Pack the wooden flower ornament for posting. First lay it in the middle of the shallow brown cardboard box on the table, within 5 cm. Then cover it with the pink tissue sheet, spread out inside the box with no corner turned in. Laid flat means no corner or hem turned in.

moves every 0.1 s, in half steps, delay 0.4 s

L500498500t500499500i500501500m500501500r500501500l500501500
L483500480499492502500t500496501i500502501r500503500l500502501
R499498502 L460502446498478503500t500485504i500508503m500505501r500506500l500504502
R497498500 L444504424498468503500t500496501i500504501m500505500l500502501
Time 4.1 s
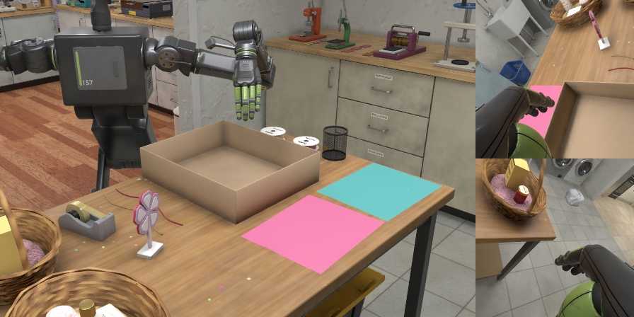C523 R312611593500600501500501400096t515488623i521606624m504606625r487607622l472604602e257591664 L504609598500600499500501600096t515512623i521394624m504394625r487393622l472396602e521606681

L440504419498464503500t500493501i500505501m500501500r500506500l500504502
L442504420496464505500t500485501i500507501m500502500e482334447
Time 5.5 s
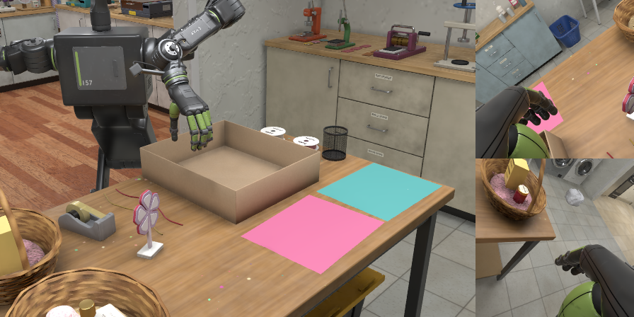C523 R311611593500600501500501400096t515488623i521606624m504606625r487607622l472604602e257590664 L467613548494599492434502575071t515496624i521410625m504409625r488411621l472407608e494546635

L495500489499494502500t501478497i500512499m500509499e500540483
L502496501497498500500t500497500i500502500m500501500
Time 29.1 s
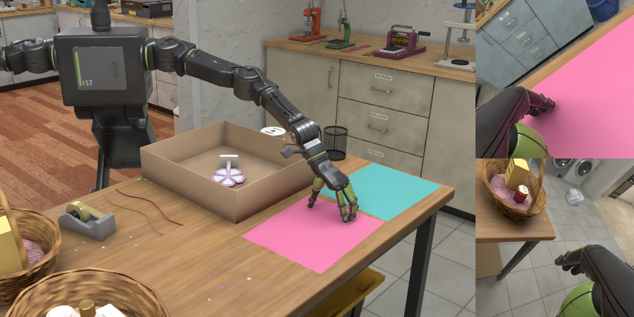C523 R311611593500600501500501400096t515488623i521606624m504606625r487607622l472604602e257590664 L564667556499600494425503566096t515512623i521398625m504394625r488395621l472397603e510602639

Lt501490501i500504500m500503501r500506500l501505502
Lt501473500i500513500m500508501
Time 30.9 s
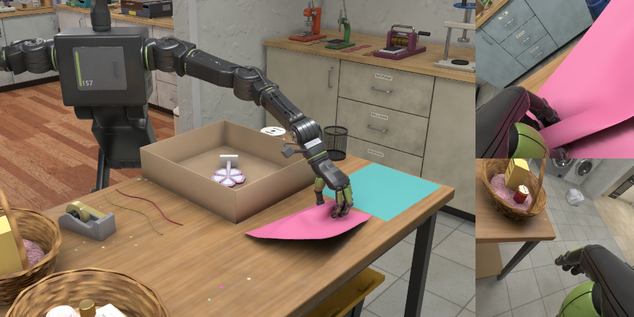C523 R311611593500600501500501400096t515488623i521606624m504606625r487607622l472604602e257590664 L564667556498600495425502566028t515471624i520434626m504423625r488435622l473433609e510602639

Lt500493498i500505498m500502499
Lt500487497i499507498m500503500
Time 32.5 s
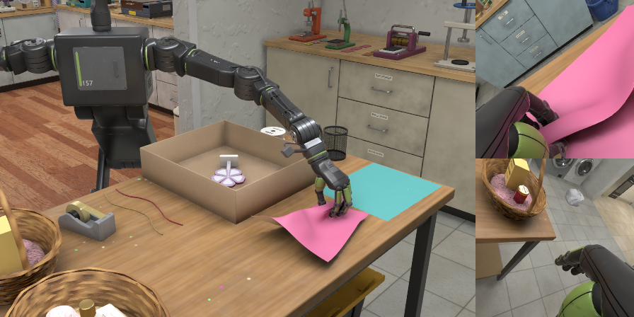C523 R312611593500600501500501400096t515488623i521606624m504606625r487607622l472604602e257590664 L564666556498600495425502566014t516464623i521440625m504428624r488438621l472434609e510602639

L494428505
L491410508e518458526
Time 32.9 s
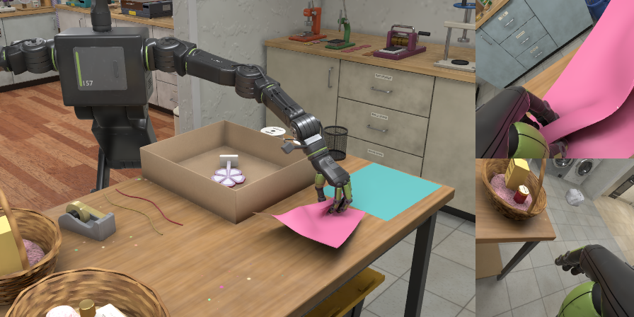C523 R312611593500600501500501400096t515488623i521606624m504606625r487607622l472604602e257590664 L564663556498600495425501567013t517464623i521442625m504429624r488438622l472435610e511600640

L487392511500500500500
L490392510
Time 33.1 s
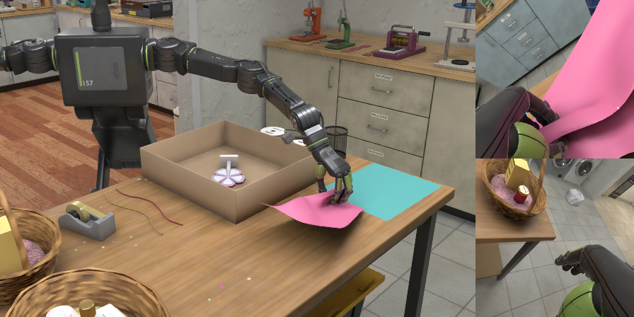C523 R312611593500600501500501400096t515488623i521606624m504606625r487607622l472604602e257590664 L563655556498600495425501566012t517463623i521442625m504429624r488439622l472435610e513597643

L488390509
L488390509
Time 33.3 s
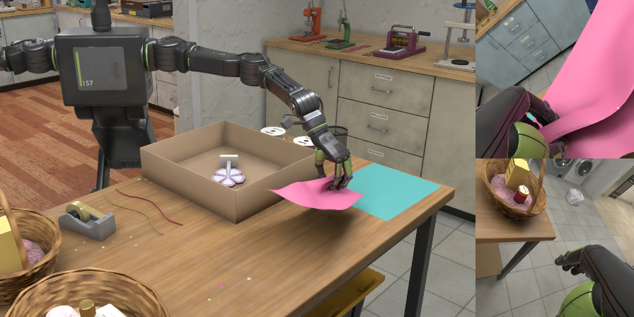C523 R312611593500600501500501400096t515488623i521606624m504606625r487607622l472604602e257590664 L562647557498600495425501566012t517463623i521442625m504429624r488439621l472435610e515591646

L488402509
L492440507
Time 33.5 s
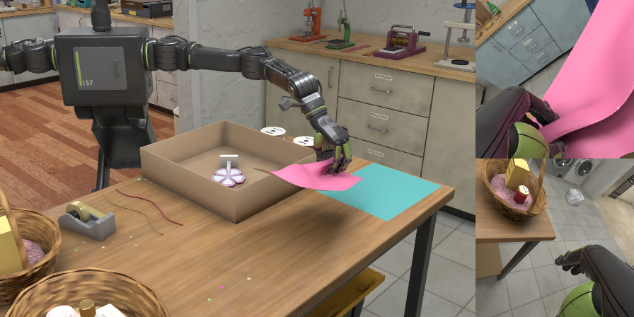C523 R312611593500600501500501400096t515488623i521606624m504606625r487607622l472604602e257590664 L561636558498600495425501566012t517463623i521442625m504429624r488439621l472435610e516588648

hold
hold
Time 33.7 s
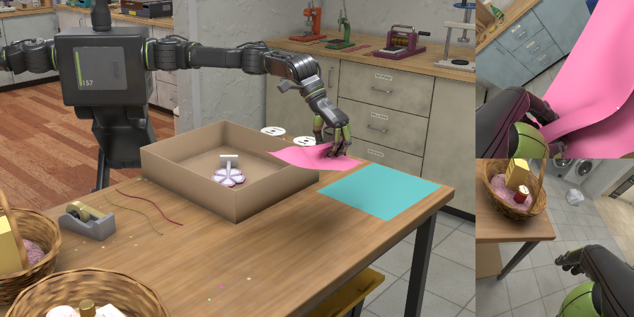C523 R312611593500600501500501400096t515488623i521606624m504606625r487607622l472604602e257590664 L560622559497600495425501566012t517463623i521442625m504429624r488439621l472435610e516585648

hold
hold
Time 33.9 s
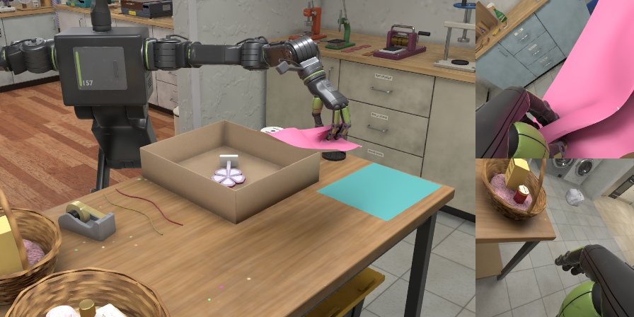C523 R312611593500600501500501400096t515488623i521606624m504606625r487607622l472604602e257590664 L559611560497600495425501566012t517463623i521442625m504429624r488439621l472435610e516582648

L498496503
hold
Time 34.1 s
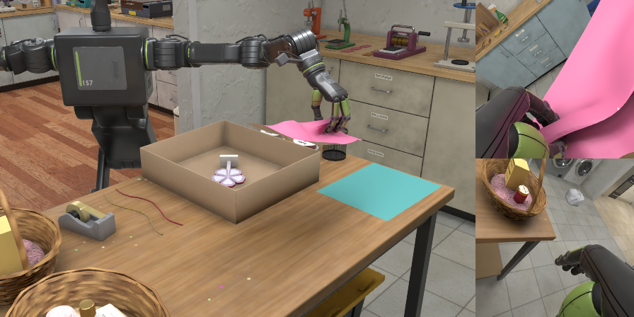C523 R312611593500600501500501400096t515488623i521606624m504606625r487607622l472604602e257590664 L558609560497600495425501566012t517463623i521442625m504429624r488439621l472435610e516581647

L496496505500504500500
L485496514500516500500
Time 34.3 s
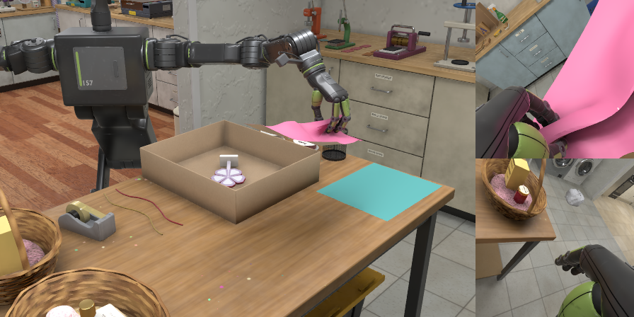C523 R312611593500600501500501400096t515488623i521606624m504606625r487607622l472604602e257590664 L559609560497600495425501566012t517463623i521442625m504429624r488439621l472435610e516581647

L473496523498530499500
L469494529498536499500
L469494529500536500500
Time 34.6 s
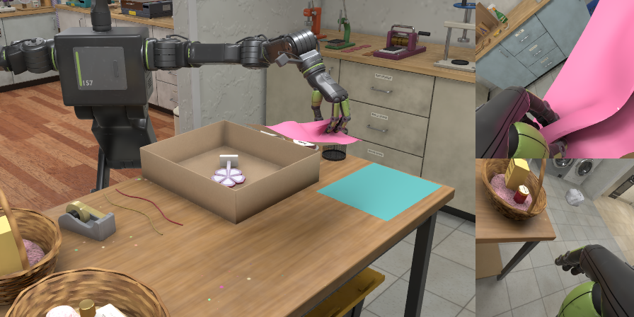C523 R312611593500600501500501400096t515488623i521606624m504606625r487607622l472604602e257590664 L558609560497600495425501567012t517463623i521442625m504429624r488439621l472435610e516581647

L470496528502536501500
L468496526502538501500
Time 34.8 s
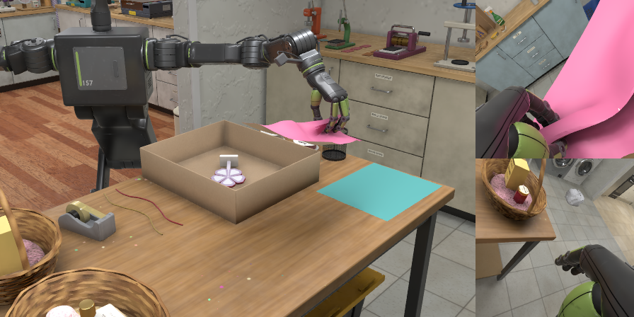C523 R312611593500600501500501400096t515488623i521606624m504606625r487607622l472604602e257590664 L557609561497600496429501570012t517463623i521442625m504429624r488439621l472435610e516581649

L468496526499538502500
L470496528499536502500
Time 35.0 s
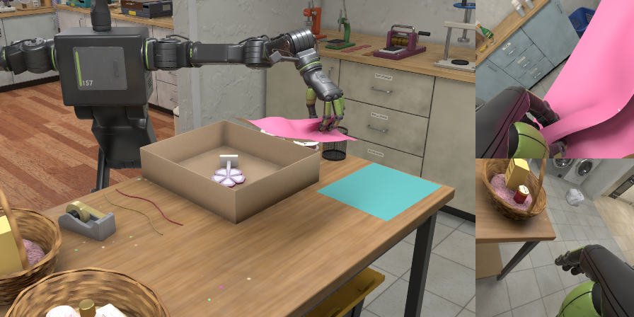C523 R312611593500600501500501400096t515488623i521606624m504606625r487607622l472604602e257590664 L554609564497600495439502579012t517463623i521442625m504429624r488439621l472435610e519583655

L469498529500536500500
L467500528502536501500
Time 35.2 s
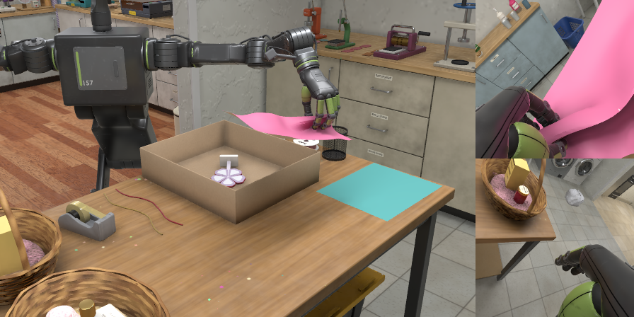C523 R312611593500600501500501400096t515488623i521606624m504606625r487607622l472604602e257590664 L551608567497600496450501587012t517463623i521442625m504429624r488439621l472435610e520583658

L467502528500536503500
L467504528499536502500
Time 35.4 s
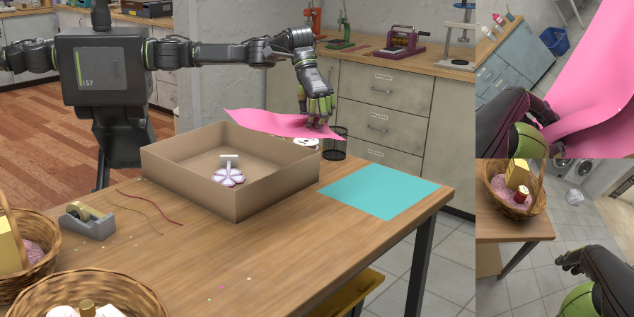C523 R312611593500600501500501400096t515488623i521606624m504606625r487607622l472604602e257590664 L548608569496600497463502593012t517463623i521442625m504429624r488439621l472435610e521584662

L466506530500536500500
L466508530502536501500
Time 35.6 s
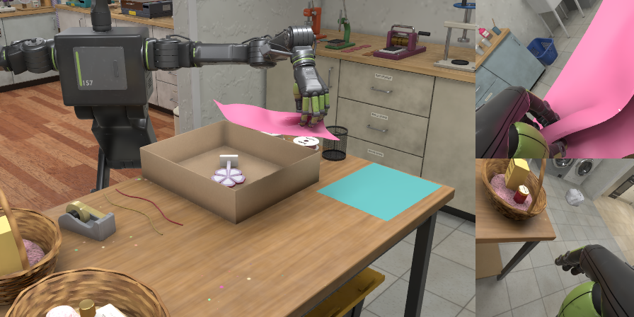C523 R312611593500600501500501400096t515488623i521606624m504606625r487607622l472604602e257590664 L545608572496600497472502596012t517463623i521442625m504429624r488439621l472435610e522585665

L466510530502536501500
L465512531500536500500
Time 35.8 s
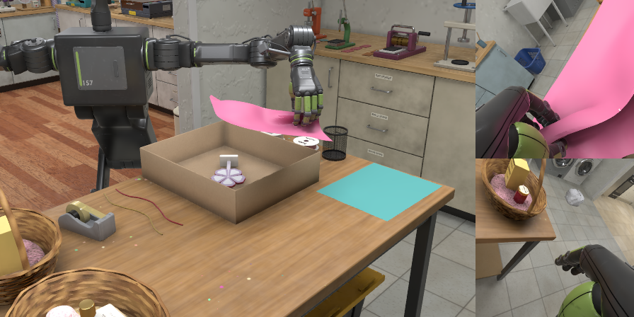C523 R312611593500600501500501400096t515488623i521606624m504606625r487607622l472604602e257590664 L542609574495600498486501599012t517463623i521442625m504429624r488439621l472435610e522585668

L465514531499536502500
L463516530500536503500
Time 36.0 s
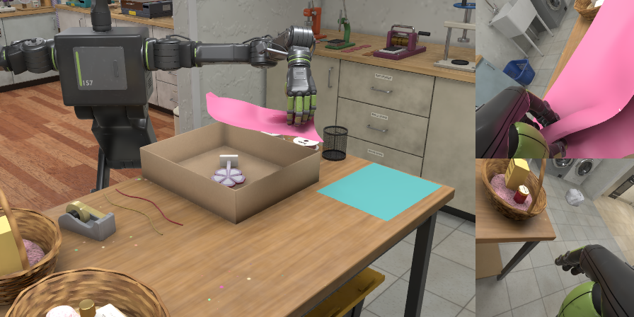C523 R312611593500600501500501400096t515488623i521606624m504606625r487607622l472604602e257590664 L538610578495600498503502600012t517463623i521442625m504429624r488439621l472435610e523586670

L463518530502536501500
L462518532502538501500
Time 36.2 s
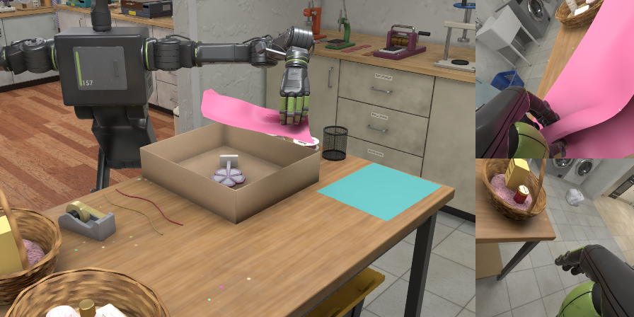C523 R312611593500600501500501400096t515488623i521606624m504606625r487607622l472604602e257590664 L534611581495600499516501599012t517463623i521442625m504429624r488439621l472435610e523586672

L462520532502538501500
L464520533500536500500
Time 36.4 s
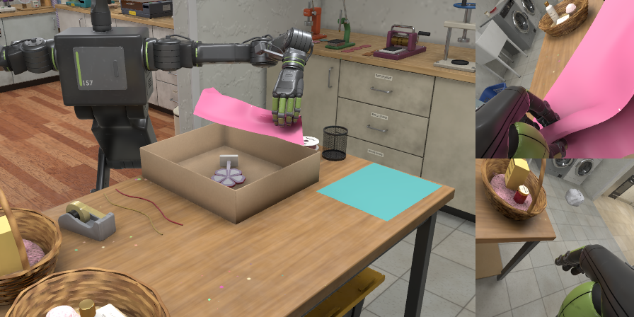C523 R312611593500600501500501400096t515488623i521606624m504606625r487607622l472604602e257590664 L530613585495600500529502596012t517463623i521442625m504429624r488439621l472435610e523586675

L464520533499536502500
L466518530500532503500
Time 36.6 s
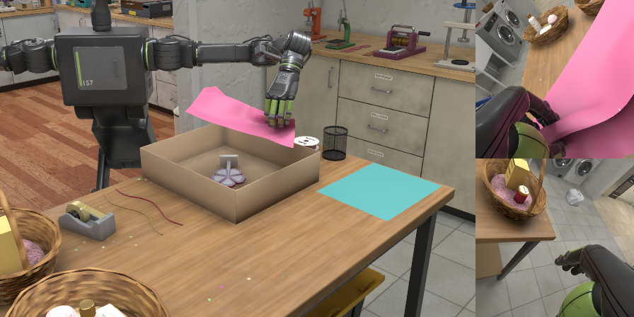C523 R312611593500600501500501400096t515488623i521606624m504606625r487607622l472604602e257590664 L526615588495600501542502591012t517463623i521442625m504429624r488439621l472435610e523586677

L480510517502518501500
L492502507500506500500
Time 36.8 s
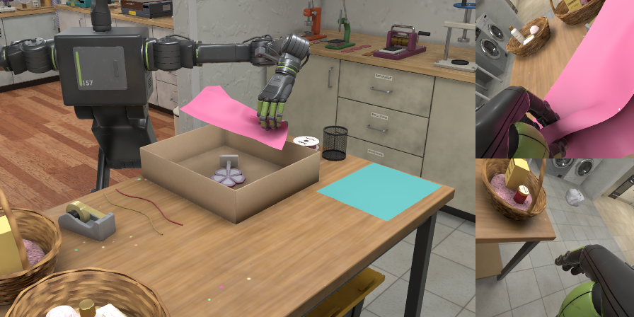C523 R312611593500600501500501400096t515488623i521606624m504606625r487607622l472604602e257590664 L523617590495600502552501586012t517463623i521442625m504429624r488439621l472435610e524587678

hold
hold
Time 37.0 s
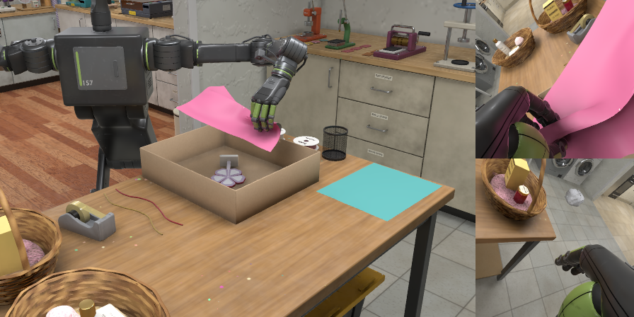C523 R312611593500600501500501400096t515488623i521606624m504606625r487607622l472604602e257590664 L519620595496600502566502576012t517463623i521442625m504429624r488439621l472435610e524587680

L498498499
hold
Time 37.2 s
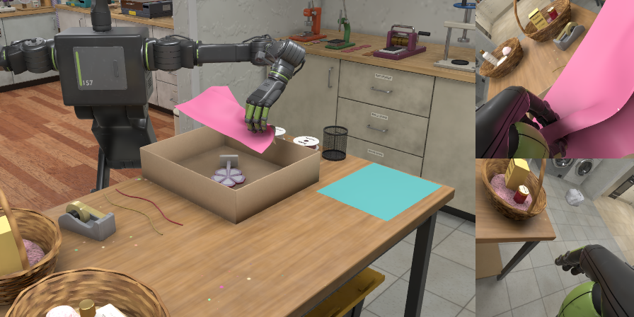C523 R312611593500600501500501400096t515488623i521606624m504606625r487607622l472604602e257590664 L516621597495600503571501570012t517463623i521442625m504429624r488439621l472435610e524587681

L498498499
L497500498
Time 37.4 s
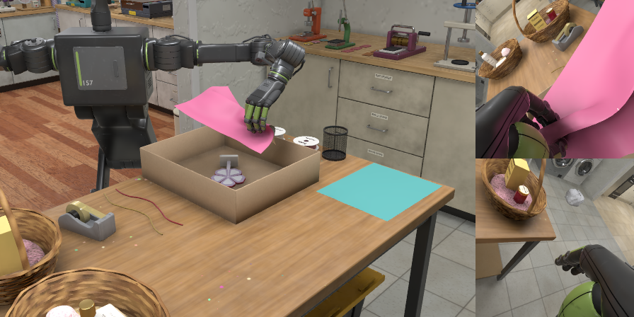C523 R312611593500600501500501400096t515488623i521606624m504606625r487607622l472604602e257590664 L516621597495600502572502570012t517463623i521442625m504429624r488439621l472435610e524587681

hold
hold
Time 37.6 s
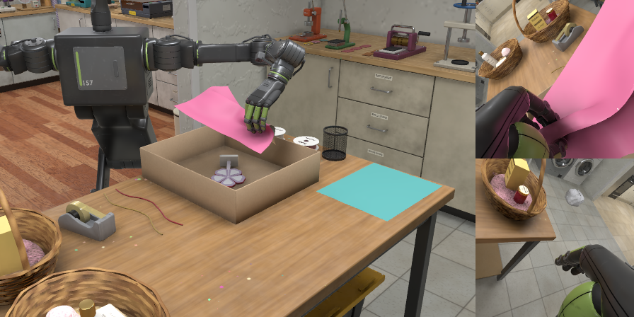C523 R312611593500600501500501400096t515488623i521606624m504606625r487607622l472604602e257590664 L516621597495600502572502570012t517463623i521442625m504429624r488439621l472435610e524587681

hold
L505532504
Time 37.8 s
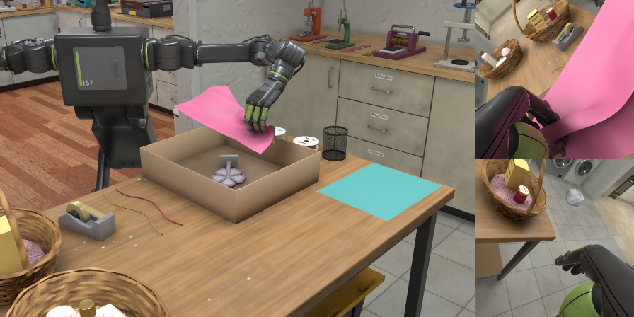C523 R312611593500600501500501400096t515488623i521606624m504606625r487607622l472604602e257590664 L516621596495600502572502570012t517463623i521442625m504429624r488439621l472435610e524587681

L510568507
L511586508
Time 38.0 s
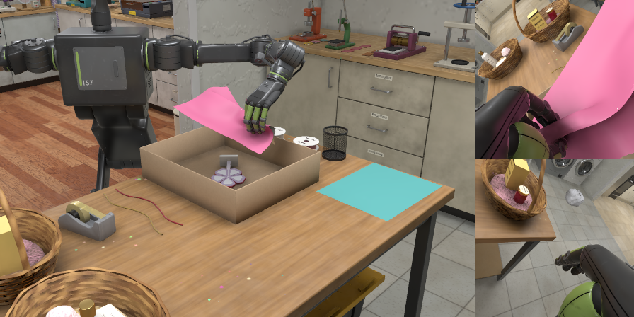C523 R312611593500600501500501400096t515488623i521606624m504606625r487607622l472604602e257590664 L516622596495600502572502570012t517463623i521442625m504429624r488439621l472435610e524587680

L511584508
L511584508500500500500
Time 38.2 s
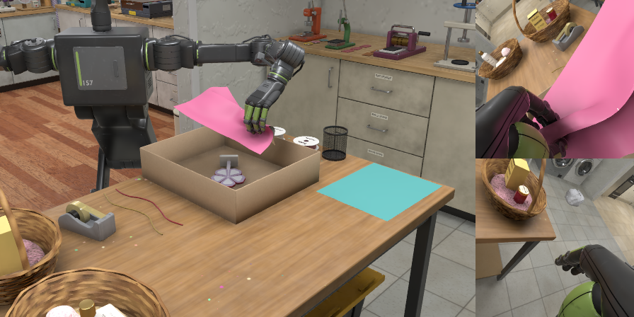C523 R312611593500600501500501400096t515488623i521606624m504606625r487607622l472604602e257590664 L516622596495600502572502570012t517463623i521442625m504429624r488439621l472435610e524587680

L510580507
L499566504
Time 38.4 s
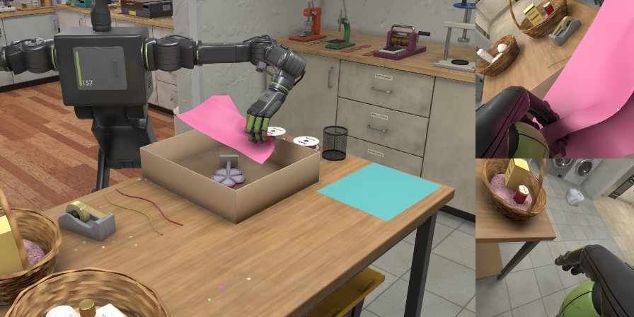C523 R312611593500600501500501400096t515488623i521606624m504606625r487607622l472604602e257590664 L517631597495600503572501570012t517463623i521442625m504429624r488439621l472435610e524587682

L489550502
L483538500
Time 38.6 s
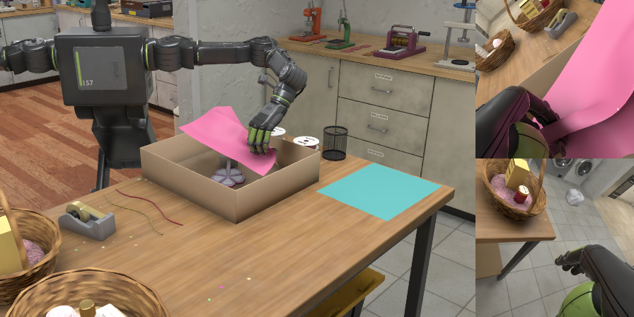C523 R312611593500600501500501400096t515488623i521606624m504606625r487607622l472604602e257590664 L519641598496600503572501570012t517463623i521442625m504429624r488439621l472435610e524587682

L480532497
L477530498
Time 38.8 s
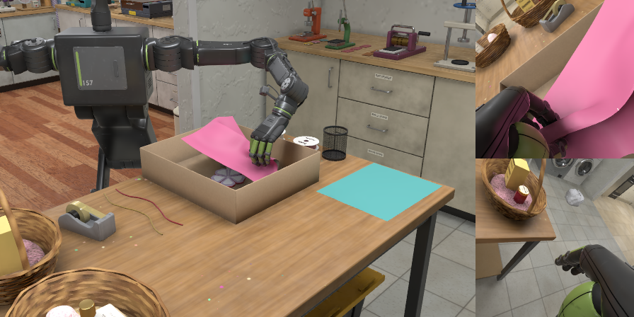C523 R312611593500600501500501400096t515488623i521606624m504606625r487607622l472604602e257590664 L520649598495600503572501570012t517463623i521442625m504429624r488439621l472435610e524587682

L477530498
L481528499
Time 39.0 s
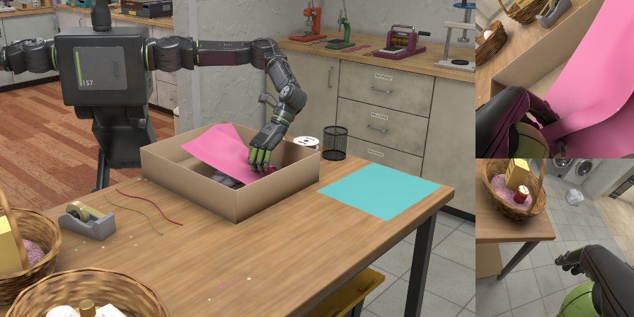C523 R312611593500600501500501400096t515488623i521606624m504606625r487607622l472604602e257590664 L519654598496600503572501570012t517463623i521442625m504429624r488439621l472435610e524588681

L486526499
L490524500
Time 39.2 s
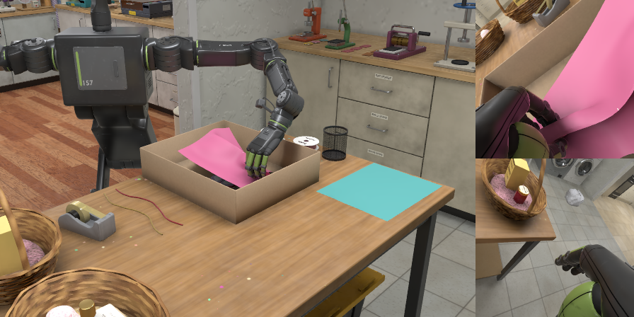C523 R312611593500600501500501400096t515488623i521606624m504606625r487607622l472604602e257590664 L516658598496600503572501570012t517463623i521442625m504429624r488439621l472435610e524588680

L494524501t499492498r500499500l500501500
L496516502500500500500t499505502i500493503m500492502r499489503l499492501
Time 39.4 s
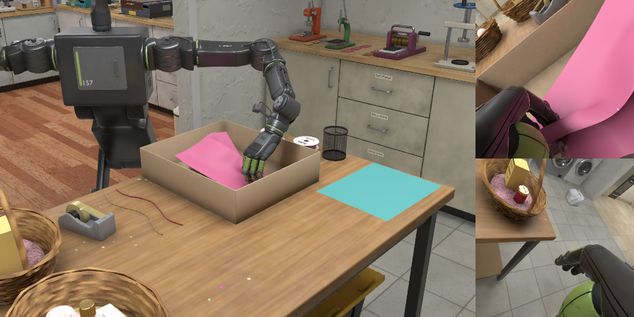C523 R312611593500600501500501400096t515488623i521606624m504606625r487607622l472604602e257590664 L515661598496600503572501570012t517463623i521442625m504429624r488439621l472435610e524589679

Lt499529504i500470505m500476503r500472503l499479500
L499512502t499544500i500457502m500468501r500462501l499468496
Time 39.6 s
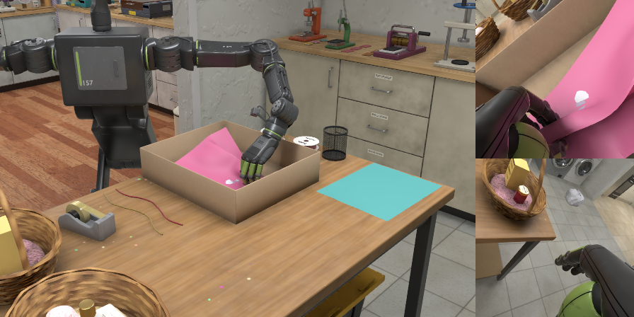C523 R312611593500600501500501400096t515488623i521606624m504606625r487607622l472604602e257590664 L513664597496600503572501570012t517463623i521443625m504429624r488439621l472435610e524589678

Lt501544497i500454497m500473499r501472499l500474495
Lt501542492i499465490m500484498r500481497l501484495
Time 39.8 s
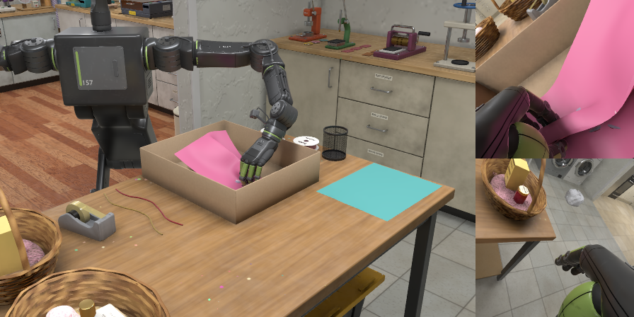C523 R311611593500600501500501400096t515488623i521606624m504606625r487607622l472604602e257590664 L513665597496600502571502570013t516465623i521444624m504429624r488438622l472436610e523589678

Lt501529490i500474490m500494499r500490498l501490495
Lt500516493i500490496m500496500r500493498
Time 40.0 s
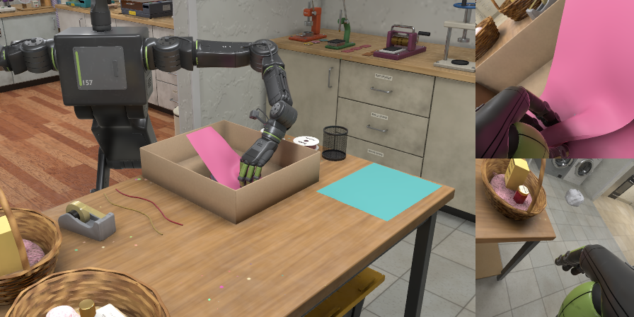C523 R311611593500600501500501400096t515488623i521606624m504606625r487607622l472604602e257590664 L512666597495600502571502570036t515474626i521430629m504415627r487421625l471422611e523589678

Lt499497502i500502501m500496500r500497499
Lt501489505i500506502
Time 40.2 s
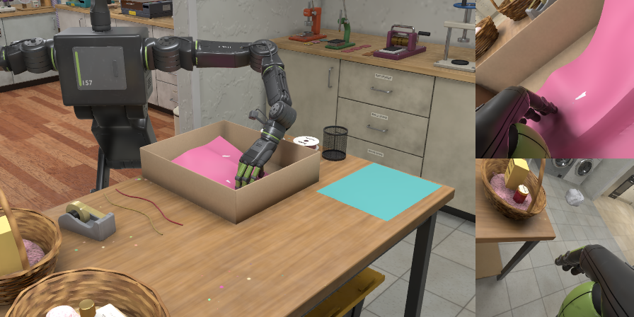C523 R311611593500600501500501400096t515488623i521606624m504606625r487607622l472604602e257590664 L512666597496600502572501570089t515504625i521403627m504398626r488401624l471403606e523589677

Lt500488505m500496500
Lt500493503i501502501
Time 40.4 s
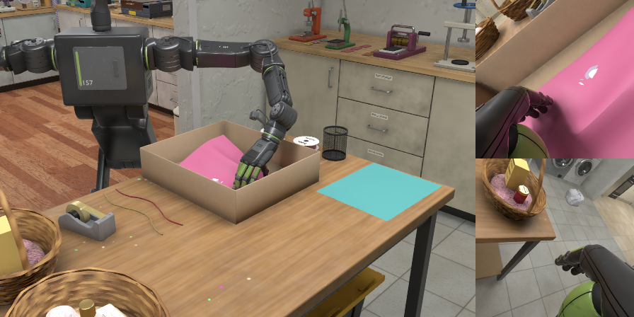C523 R312611593500600501500501400096t515488623i521606624m504606625r487607622l472604602e257590664 L512666597495600502572502570096t516522619i521388622m504396625r487395622l472399604e523589678

hold
Lt499498501
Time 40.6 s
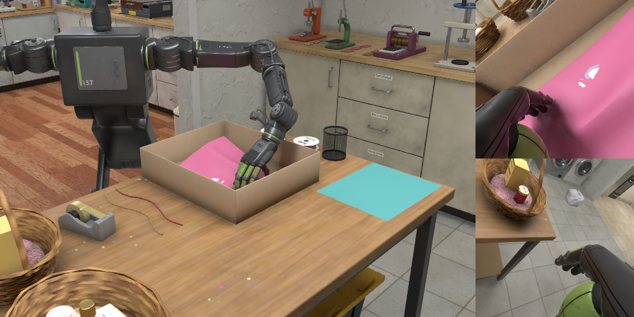C523 R312611593500600501500501400096t515488623i521606624m504606625r487607622l472604602e257590664 L512666597495600502572502570096t515522619i521391623m504395625r487393622l472398603e523589678

Lt499498501
Lm499499501
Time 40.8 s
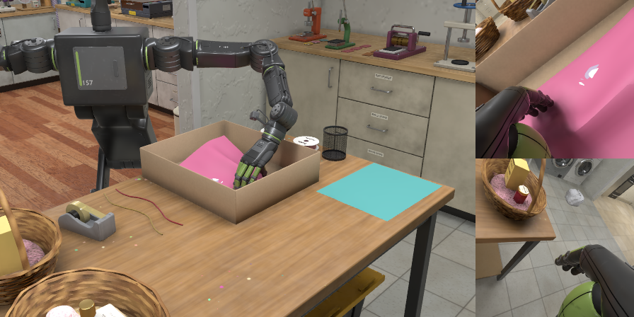C523 R311611593500600501500501400096t515488623i521606624m504606625r487607622l472604602e257590664 L512666597495600502572502570096t516514622i521394624m504393625r487393622l472397603e523589678

Lt499497501m499500501
hold
